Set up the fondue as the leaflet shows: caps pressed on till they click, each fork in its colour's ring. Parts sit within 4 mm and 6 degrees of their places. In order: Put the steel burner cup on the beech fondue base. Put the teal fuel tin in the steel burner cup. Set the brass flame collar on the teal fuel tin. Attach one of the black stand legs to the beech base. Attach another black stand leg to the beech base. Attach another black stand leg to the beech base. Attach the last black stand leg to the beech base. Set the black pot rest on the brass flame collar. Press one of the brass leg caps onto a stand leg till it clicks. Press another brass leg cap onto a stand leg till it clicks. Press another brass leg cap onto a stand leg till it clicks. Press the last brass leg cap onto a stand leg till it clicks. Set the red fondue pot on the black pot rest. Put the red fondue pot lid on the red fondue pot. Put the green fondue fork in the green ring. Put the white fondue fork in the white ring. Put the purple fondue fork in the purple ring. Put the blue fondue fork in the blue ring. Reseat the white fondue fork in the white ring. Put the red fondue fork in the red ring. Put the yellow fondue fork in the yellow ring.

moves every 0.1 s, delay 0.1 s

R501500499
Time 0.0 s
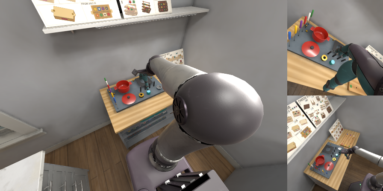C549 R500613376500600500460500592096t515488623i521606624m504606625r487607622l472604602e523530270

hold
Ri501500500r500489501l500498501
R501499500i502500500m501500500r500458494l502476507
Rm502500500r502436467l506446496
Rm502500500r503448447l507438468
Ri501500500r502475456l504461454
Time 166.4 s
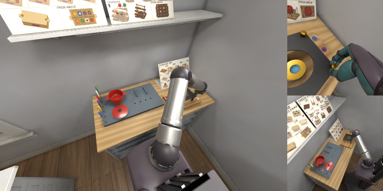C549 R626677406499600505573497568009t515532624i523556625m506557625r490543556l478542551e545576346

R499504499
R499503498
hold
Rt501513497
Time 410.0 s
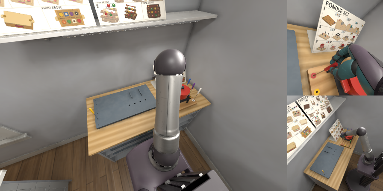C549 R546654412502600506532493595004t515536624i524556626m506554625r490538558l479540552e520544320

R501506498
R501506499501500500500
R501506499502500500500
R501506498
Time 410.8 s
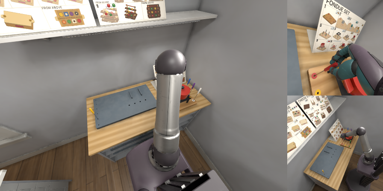C549 R546658412502600509532491594004t515536624i524556626m506554625r490538558l479540552e521545322

R501505499
R501505498
R501505499
hold
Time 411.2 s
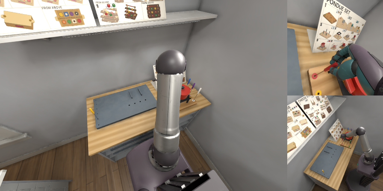C549 R547660412502600510532490594004t515536624i524556626m506554625r490538558l479540552e522546323

R500499499
hold
hold
hold
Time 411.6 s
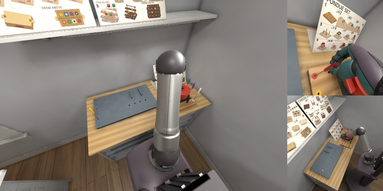C549 R547660412502600510532490594004t515536624i524556626m506554625r490538558l479540552e522546323

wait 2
Rt500501500i500502500m500503500
Rt500501500i499503500m501503500
Rt500501500
Rt500500499i499503500m501503500
hold
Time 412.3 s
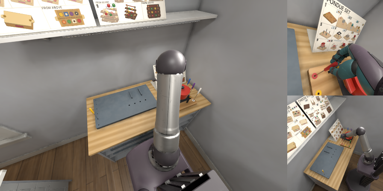C549 R547660412502600510532490594008t515536624i523560626m506557625r490538558l479540552e522546323

Ri501502500m501503500
Rt500500501i501502500m500503500
Rt500500501i501502500
Ri499503500m499503500
Rm499503500
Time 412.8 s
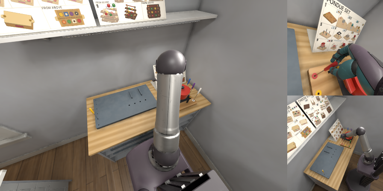C549 R547660412502600510532490594012t515536624i524564626m507561625r490538558l479540552e522546323

Ri499503500
Ri499503500m499503500
hold
Ri499503500m499503500
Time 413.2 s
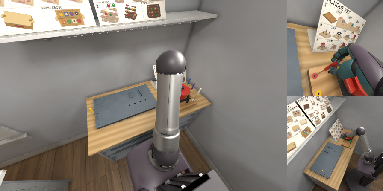C549 R547660412502600510532490594015t515536624i522567626m506565625r490538558l479540552e522546323

Rt500496500i499503500
Rt500495500m499503500
Rt500495500i499502500m499503500
Rt499494500i499502500
Rt499494500i500502500m500503500
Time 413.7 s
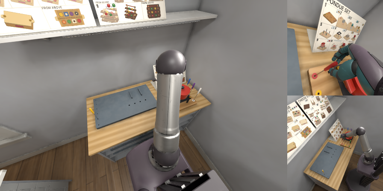C549 R547660412502600510532490594023t515532624i521570626m504568625r490538558l479540552e522546323

Rt499494500i500502500m500503500
Rt499493500i500502500m500503500
Rt499494500i500502500m500504500
Ri500502500
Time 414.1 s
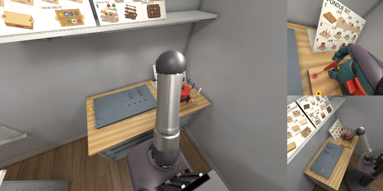C549 R547660412502600510532490594033t514525624i521573626m504572625r490538558l479540552e522546323

hold
Rm500501500
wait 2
R500488498t502503500i503498499m502499500r500502507l500499507
R499477498t502508499i502495499m502497499r500502506l500499506
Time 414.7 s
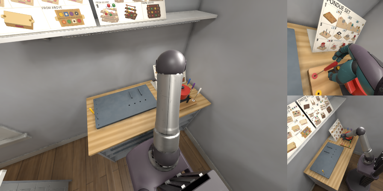C549 R547660412502600510532490594039t513521624i521575626m504575625r490538559l479540552e522546323

R492470495500498500500t502502500i502498500m502499500r500502506l500499506
R483471492500496500500t501505499i500497500m501498500r500501501l500500502
R466477486500491500500t500497500i501500500r500501502
R452482480500488500500m500498500r500500501
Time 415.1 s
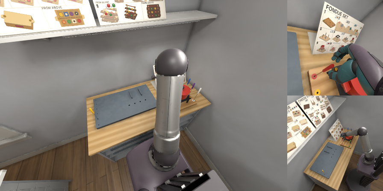C549 R544652410502599510529490595031t515526624i523571625m506573625r490540565l478539559e521543318

R440486476500485500500r500500501
R435489473499483500500
R433492472499483500500
R432493472499483500500
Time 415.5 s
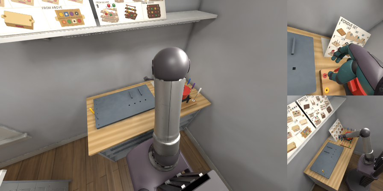C549 R525648403501600510514490599034t515523624i524571625m506571625r490540566l478539559e517538309

R432495472499482500500
R432496472500482500500
R432496472500482500500
R432497472499483500500
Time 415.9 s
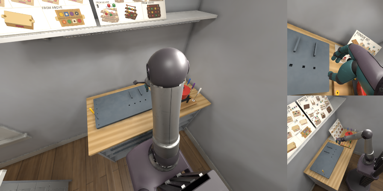C549 R503646395500600509494491599034t515523624i524571625m506571625r490540566l478539559e513535301

R431497472499483500500
R432498472499483500500
R431498472499482500500
R432498472499482500500
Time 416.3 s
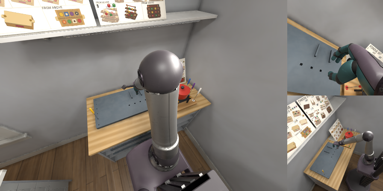C549 R484646387499600508478491597034t515523624i524571625m506571625r490540566l478539559e509534296

R432498472500482500500
R432499471500482500500
R432499471500483500500
R432499472499483500500
